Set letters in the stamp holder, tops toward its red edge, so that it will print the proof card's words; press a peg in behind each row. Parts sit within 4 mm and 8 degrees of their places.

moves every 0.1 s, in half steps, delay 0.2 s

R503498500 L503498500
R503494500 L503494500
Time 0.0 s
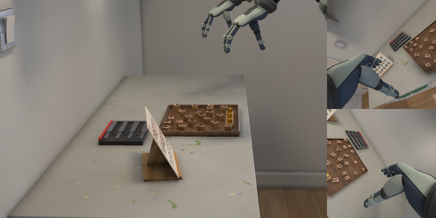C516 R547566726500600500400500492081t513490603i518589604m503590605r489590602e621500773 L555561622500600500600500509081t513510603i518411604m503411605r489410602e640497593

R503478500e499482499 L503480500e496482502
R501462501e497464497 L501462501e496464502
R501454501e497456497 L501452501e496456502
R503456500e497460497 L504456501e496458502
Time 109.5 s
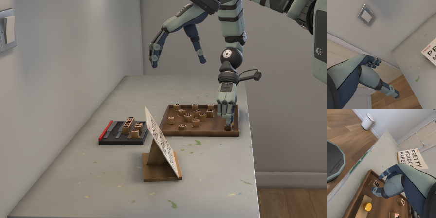C516 R548623651500600500468500405016t513520605i513560605m505536562r492534555e547512666 L507550527500600500600500510081t513510603i518411604m503411605r489410602e593486498

R503506500500500500500t500504500i500495500
Rt500504500i500495500
Rt500504500i500495500
Rt500501500i500499500
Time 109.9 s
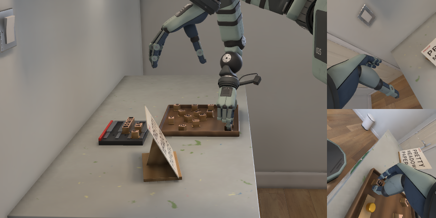C516 R548626651500600500469500405008t513525605i513554606m505536562r492534555e546515667 L507550527500600500600500510081t513510603i518411604m503411605r489410602e593486498

R500498500t501506498i501494498
Rt501511496i502489496m500500497r500500498
Rt501514495i502486495
Rr500500497
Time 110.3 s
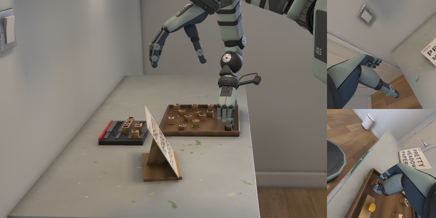C516 R548626651500600500469500405006t513525605i513552605m505536562r492534555e546515667 L508550527500600500600500510081t513510603i518411604m503411605r489410602e593486498

Rt501514496m500500497
Rr500500498
R503496500m500500497r500500498
R503484500
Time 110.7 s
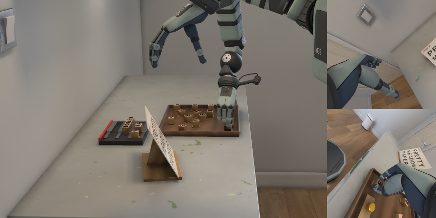C516 R548626651500600500469500405005t513526604i513552605m505537558r492534552e546515667 L507550527500600500600500510081t513510603i518411604m503411605r489410602e593486498

R500470500m500500497r500500498
R490460505500496500500
R472460510500488500500m500500498r500500498
R435478525500474500500
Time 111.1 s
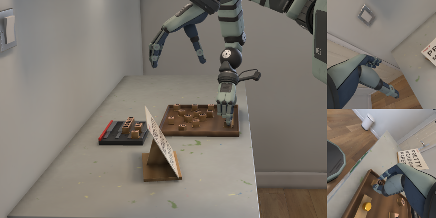C516 R547621651500600500469500405005t513526604i513552605m505537555r492534550e547512666 L507550527500600500600500510081t513510603i518411604m503411605r489410602e593486498

R404496536500462500500m500501499r500501498
R402506536500462500500
R418506529500468500500
R453502520501480501500
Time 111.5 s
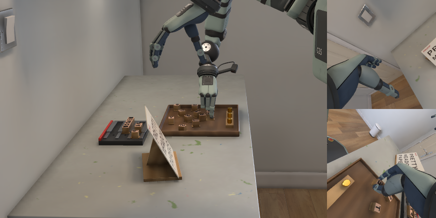C516 R532618657500600500490500401006t513526604i513552605m505537554r492535548e548510664 L508550526500600500600500510081t513510603i518411604m503411605r489410602e593486498

R483498507500492503500m500500499r499501499
R499498499
hold
hold
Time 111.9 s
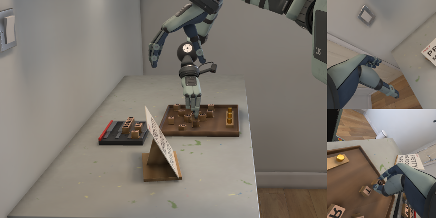C516 R523618661500600500502500400006t513526604i513552605m505538553r491536547e546515667 L507550527500600500600500510081t513510603i518411604m503411605r489410602e593486498

hold
hold
hold
R508508499497502500500
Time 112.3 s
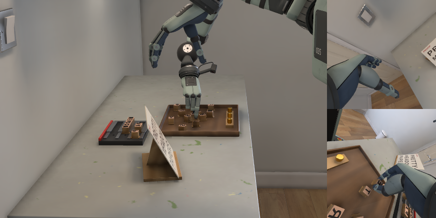C516 R522619661500600500502500400006t513526604i513552605m505538552r491536546e546516667 L507550527500600500600500510081t513510603i518411604m503411605r489410602e593486498

R511518499496502502500
R507524501497502503500
R504526501
R503522500
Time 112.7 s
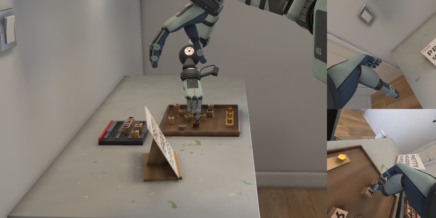C516 R524622661499600498501498400006t513526604i513552605m505538552r491536546e545518669 L508550527500600500600500510081t513510603i518411604m503411605r489410602e593486498

R503526500
R500518500
hold
hold
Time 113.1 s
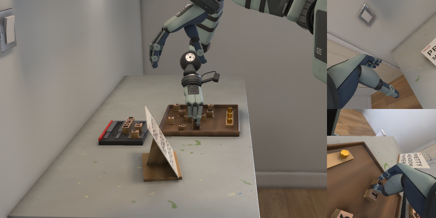C516 R524626660499600498501498400005t513527604i513553605m505538552r491536546e544521669 L507550526500600500600500510081t513510603i518411604m503411605r489410602e593486498

R503502500500500500500
hold
hold
R501500501
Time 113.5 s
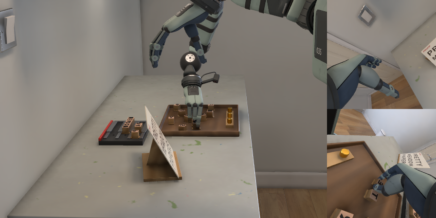C516 R524626660498600497501497400005t513527604i513552605m505538552r491536546e544522669 L508549526500600500600500510081t513510603i518411604m503411605r489410602e593486498

hold
hold
hold
R503498500
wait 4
Rt501506498i501494498
Rt500499500i500501500
hold
Rt500499500
Rt500499500i500501500
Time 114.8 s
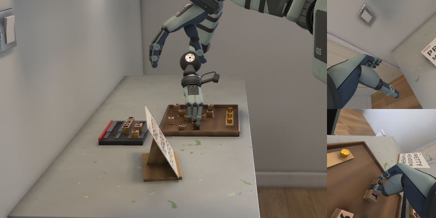C516 R524626661499600498501498400007t513526604i513554605m505538552r491536546e544522669 L507550527500600500600500510081t513510603i518411604m503411605r489410602e593486498

Rt500498500
Rt500494500i500505500m500500501r500500501
Rm500499505r500499504
Rm500500506
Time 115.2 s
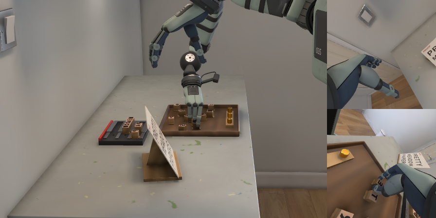C516 R524626661499600498501498400010t512524604i513555605m505538552r491536546e544522669 L507550527500600500600500510081t513510603i518411604m503411605r489410602e593486498

Rm500500506r501499504
Rm500500505r501499505
Rm500499503
Rm500500503r500499504
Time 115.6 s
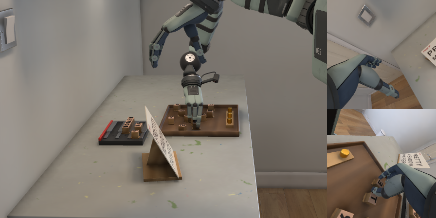C516 R524626661499600498501498400016t512520604i513560605m505537559r491535551e544522669 L507550527500600500600500510081t513510603i518411604m503411605r489410602e593486498

hold
hold
R501482499t500497500i500502500
R503466500t500494500i500505500
R501452501500504500500
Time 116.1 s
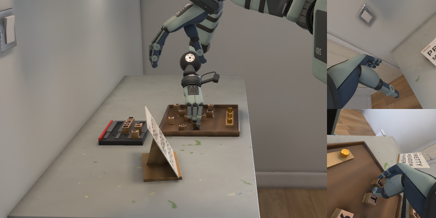C516 R524626661499600498501498400016t512519604i513560605m505537562r492533556e544522669 L507550527500600500600500510081t513510603i518411604m503411605r489410602e593486498

R501450501500514497500
R499466499498538490500
R497486500499564483500
R495496503496584480500
